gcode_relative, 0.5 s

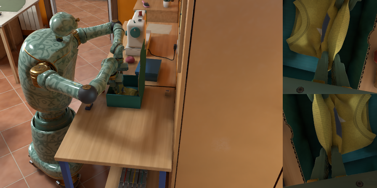R 478 -41 76, 10 20 -97, 99 0 10, 7. L 482 62 78, 11 -30 -95, -99 0 -12, 8. Base. Camera 806 -1396 1026, -10 81 -58, 99 13 0

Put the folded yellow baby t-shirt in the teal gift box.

T1 G91 G1 X-7.4 Y0.0 Z-21.2 A0.2 B2.4 C0.0 S4.8
T2 G91 G1 X-7.1 Y0.7 Z-22.3 A0.2 B2.8 C0.0 S5.2
